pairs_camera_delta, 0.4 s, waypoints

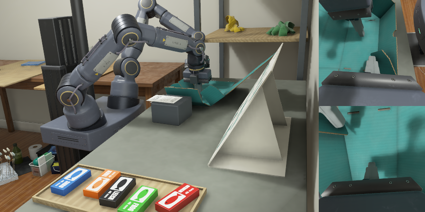R 174 -44 1433, 14 88 45, 88 9 -46, 0. L 174 -113 1544, -6 95 -31, -85 11 51, 0. Base. Camera 1237, -6 -95 -31

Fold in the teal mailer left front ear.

R: position x=+1 y=+10 z=+3 rotation rx=+0.3 ry=+0.0 rz=+0.1 | L: position x=+75 y=-26 z=+31 rotation rx=-0.2 ry=+0.3 rz=-0.4 grip=+1 | base forward=+0 left=+0 turn_left=+0.0
